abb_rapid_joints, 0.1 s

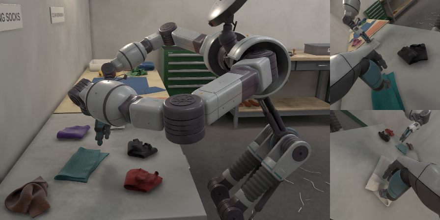R joints -36 117 40 91 147 -55 -94, 669 -397 839, 0 3 -100, 0 100 3, 42, tips 21 27 153, 30 89 154, 6 89 154. L joints 107 46 -80 96 112 -70 -59, 694 110 892, -1 0 -100, 24 97 0, 45, tips 21 -26 153, 30 -90 155, 6 -91 155. Torso joints 393. Base. Camera 586 1332 1394, -12 -95 -30, -99 12 1
T_ROB_R: MoveAbsJ [-36.3,117.4,40.1,90.9,146.7,-55.5,-94.1], vmax, fine, tool0;
T_ROB_R: g_MoveTo 41.6;
T_ROB_R: Set_thumb [20.7,27.1,153.3];
T_ROB_R: Set_index [29.9,89.2,154.4];
T_ROB_R: Set_middle [5.6,89.0,154.2];
T_ROB_L: MoveAbsJ [106.5,45.7,-80.1,96.3,111.8,-70.4,-59.4], vmax, fine, tool0;
T_ROB_L: g_MoveTo 44.6;
T_ROB_L: Set_thumb [21.2,-25.5,152.9];
T_ROB_L: Set_index [30.0,-90.5,154.7];
T_ROB_L: Set_middle [5.5,-90.6,154.6];
Set_torso [393.1];
Set_base [0.0,0.0,0.0];

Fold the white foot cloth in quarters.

T_ROB_R: MoveAbsJ [-36.7,116.1,41.7,89.5,149.2,-58.4,-96.1], vmax, fine, tool0;
T_ROB_R: g_MoveTo 46.6;
T_ROB_R: Set_thumb [20.9,24.4,153.2];
T_ROB_R: Set_index [29.8,91.4,154.4];
T_ROB_R: Set_middle [5.7,91.7,154.2];
T_ROB_L: MoveAbsJ [106.5,45.7,-80.1,96.2,111.8,-70.4,-59.5], vmax, fine, tool0;
T_ROB_L: g_MoveTo 44.4;
T_ROB_L: Set_thumb [21.1,-25.8,152.9];
